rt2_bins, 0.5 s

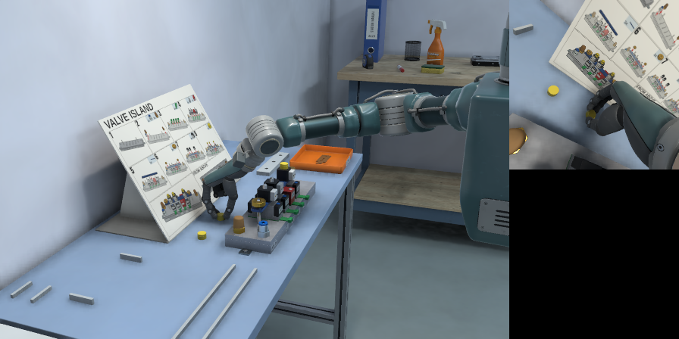R 655 -153 23, 1 1 -100, 100 9 1, 13, tips 15 31 124, 24 58 125, 6 60 125, -10 40 60, -21 41 54. Base. Camera 52 859 556, 42 -84 -34, -89 -45 -1

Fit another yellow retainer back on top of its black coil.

0 92 110 197 128 128 128 254 128 129 128 128 127 128 128 127 128 128 129 127 128 129 126 128 128 128
